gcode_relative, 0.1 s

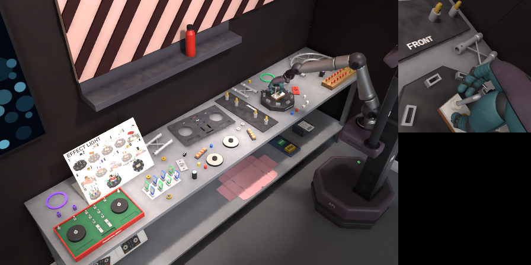R 611 236 94, -1 0 -100, 94 35 -1, 32, tips 15 23 124, 24 70 125, 6 70 125, -10 41 59, -22 40 54. Base. Camera -594 1987 1588, 56 -49 -67, -67 -74 -1

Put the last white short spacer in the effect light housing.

G91 G1 X-9.9 Y-7.1 Z16.4 A0.0 B0.1 C1.8 S30.7
